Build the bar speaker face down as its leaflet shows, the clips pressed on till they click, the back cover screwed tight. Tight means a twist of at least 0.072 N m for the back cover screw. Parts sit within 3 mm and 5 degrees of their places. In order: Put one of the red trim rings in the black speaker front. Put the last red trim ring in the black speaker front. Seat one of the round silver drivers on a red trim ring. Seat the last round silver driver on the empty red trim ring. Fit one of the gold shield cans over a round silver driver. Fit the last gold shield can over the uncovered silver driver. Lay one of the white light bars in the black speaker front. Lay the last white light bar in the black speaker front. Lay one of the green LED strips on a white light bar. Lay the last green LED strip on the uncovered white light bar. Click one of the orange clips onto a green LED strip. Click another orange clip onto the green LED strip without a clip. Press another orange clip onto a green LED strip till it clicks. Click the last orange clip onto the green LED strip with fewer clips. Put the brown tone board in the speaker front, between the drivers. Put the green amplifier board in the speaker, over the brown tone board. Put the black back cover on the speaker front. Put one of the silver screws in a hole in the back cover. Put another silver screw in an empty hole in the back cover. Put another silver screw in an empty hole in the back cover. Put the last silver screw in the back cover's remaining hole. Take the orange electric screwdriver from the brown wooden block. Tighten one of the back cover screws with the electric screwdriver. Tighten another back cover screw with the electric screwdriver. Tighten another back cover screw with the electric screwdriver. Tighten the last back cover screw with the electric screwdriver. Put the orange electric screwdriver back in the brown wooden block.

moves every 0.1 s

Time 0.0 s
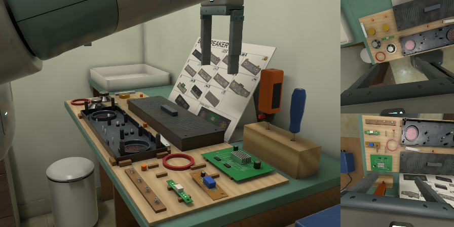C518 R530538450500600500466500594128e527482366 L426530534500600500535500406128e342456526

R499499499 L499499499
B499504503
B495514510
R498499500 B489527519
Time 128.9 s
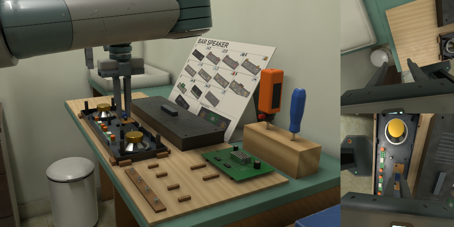C518 R464581484500600499590500543015e505502410 L416559585501600500532500405070e332505586

hold
hold
R500500499
hold
hold
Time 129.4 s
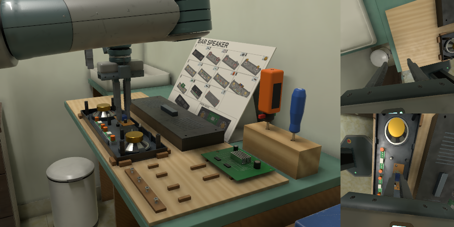C518 R464582484500600500590500543015e505503411 L416559585501600500532500405070e332505586

hold
R500499498
R501499497 L501498497
hold
hold
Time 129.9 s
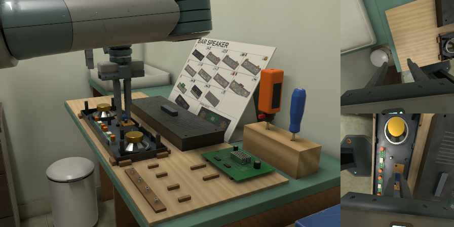C518 R464582484500600500590500543015e505503411 L417559585501600500532500405070e332505586

hold
hold
R499505499500499501500
R499510499501499501500
R499515499
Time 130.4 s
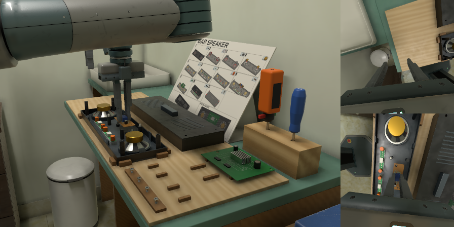C518 R464583484500600500590500543015e505505410 L417559584501600500532500405070e332505586

R499515498501500501500e501510499
R499511499e500507501
Re500502501
hold
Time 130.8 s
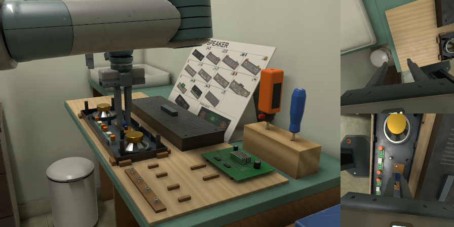C518 R464588484499600500590501543015e505507410 L417559584501600500532500405070e332505586

hold
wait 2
R500500499500500500510
R500500499500500500505
hold
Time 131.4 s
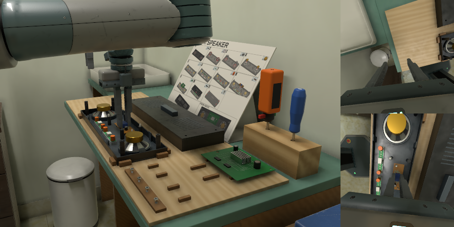C518 R464588484499600500590501543015e505506410 L417559584501600500532500405070e332504586

hold
R500499499501500500500
hold
hold
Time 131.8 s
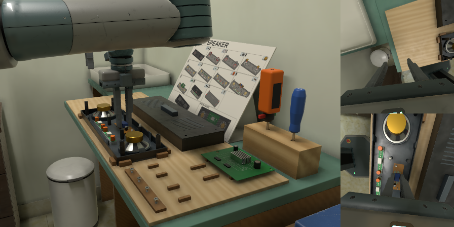C518 R464588484499600500590501543020e505506410 L417559585501600500532500405070e332504586

hold
R501483497
R505468495500500499500
R519461485
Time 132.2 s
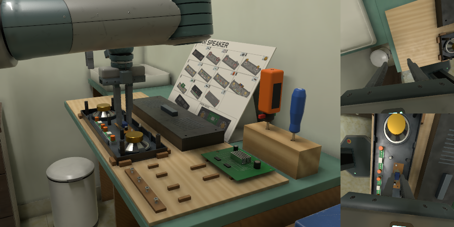C518 R465582483500600500590500543020e506502408 L417559585501600500532500405070e332504586

R534467473
R548479463
R555489457499500500522
R558496455
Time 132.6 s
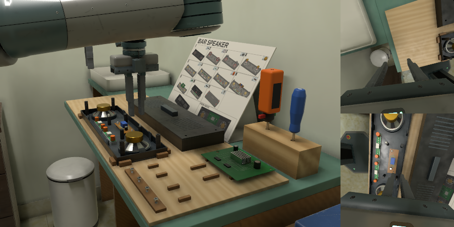C518 R477576474500600500590500543022e508500395 L417559584501600500532500405070e332504586

R559498454e505502441
R560499453e502502443
R560499453e500503444
R560499453e498504447
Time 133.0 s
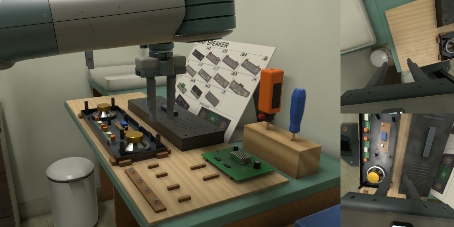C518 R496576460500600500590500543042e509501376 L417559584501600500532500405070e332505586

R560499453e497506452
R560500453e495504454
R560500453
R560500453
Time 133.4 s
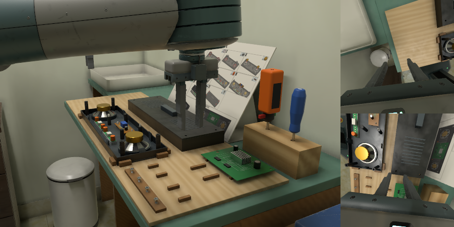C518 R515576445499600500590501543042e508502360 L417559584501600500532500405070e332505586

R560499454
R558500455
R554503458
R542509466
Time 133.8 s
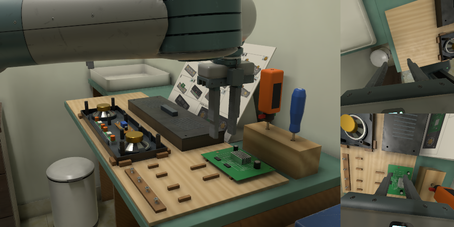C518 R533576431499600500590501543042e506504350 L417559584501600500532500405070e332505586

R529514476
R516513487
hold
hold
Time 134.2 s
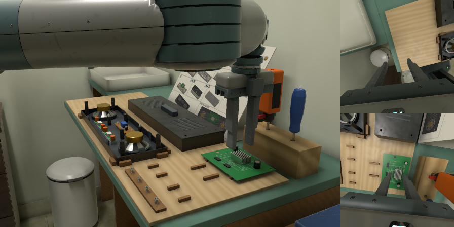C518 R541580425500600500590501543042e505507348 L417559584501600500532500405070e332505586

hold
hold
R499499499
hold
hold
R498499500
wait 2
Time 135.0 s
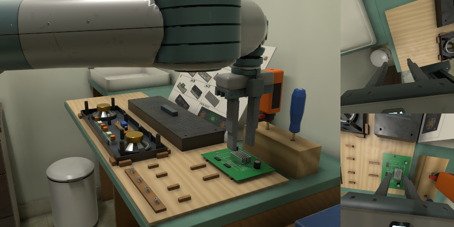C518 R541580425500600500590500543042e505507348 L417559584501600500532500405070e332505586

hold
R500508500
R501517500
R501523500e501508503
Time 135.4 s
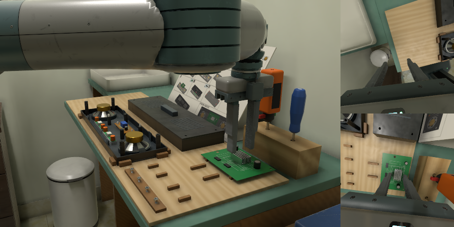C518 R541583425500600499590500543042e505508348 L417559584501600500532500405070e332505586

R501522500501500500500e502507505
R500515500
hold
R499503499
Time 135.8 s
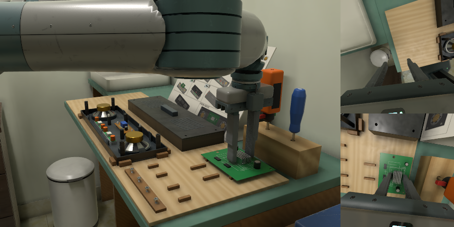C518 R541588425500600500590500543042e506509348 L417559584501600500532500405070e332505586

hold
hold
hold
hold
R499499499500500500475
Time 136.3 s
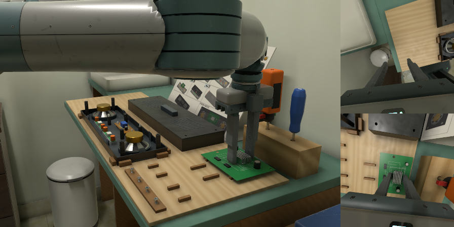C518 R541589425500600500590500543042e505509348 L417559584501600500532500405070e332505586

hold
hold
hold
R499490500
R499474500
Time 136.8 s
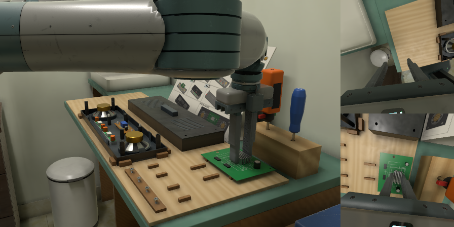C518 R541588425500600500590500543027e505509348 L417559584501600500532500405070e332505586

R496458502
R490447506
R477452515
R462466526
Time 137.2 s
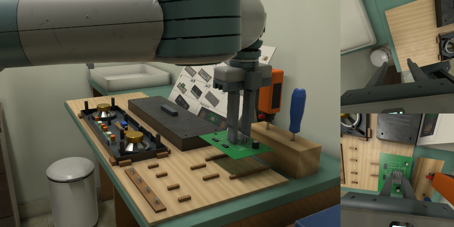C518 R539574427500600501590500543027e505504348 L417559584501600500532500405070e332505586

R450482534e505489523
R443492539e506492528
R440497541e506491531
R439498541
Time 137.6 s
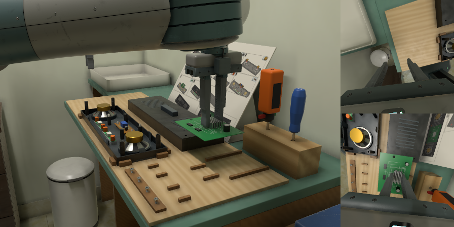C518 R523570439500600500590500543027e507501355 L417559584501600500532500405070e332505586

R438498541
R438499541
R438499541
R439499541
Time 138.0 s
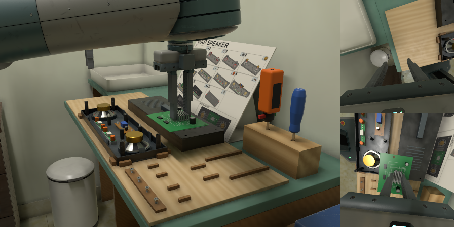C518 R501570454500600500590500543027e509499371 L417559584501600500532500405070e332505586

R439499541e501493554
R439499541
R439499541
R439499540
